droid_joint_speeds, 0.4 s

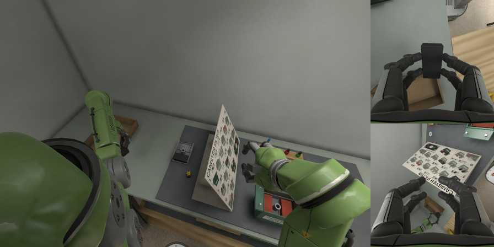R joints -28 -42 85 108 123 145 -53, 409 -22 1212, 57 30 -77, -71 -29 -64, 25, tips 18 -20 147, 18 20 146, -18 20 147, -18 -20 147. L joints 50 -3 73 35 108 160 54, 346 519 985, -15 -14 -98, -98 11 14, 36, tips 18 25 146, 18 -27 146, -18 -27 146, -18 26 146. Torso joints 793. Base. Camera 103 39 1638, 60 31 -74, 46 -89 0

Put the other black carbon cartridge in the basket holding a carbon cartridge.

[-0.01, 0.00, 0.00, 0.00, -0.01, 0.00, 0.01, 0.80, 0.000, 0.000, 0.000, 0.000, 0.000, 0.000, 0.000, 0.000, 0.000, 0.000, 0.000, 0.000, 0.01, 0.01, -0.01, 0.00, 0.00, 0.00, 0.00, 0.83, 0.000, 0.000, 0.000, 0.000, 0.000, 0.000, 0.000, 0.000, 0.000, 0.000, 0.000, 0.000, 0.000, 0.002, -0.052, -0.568]
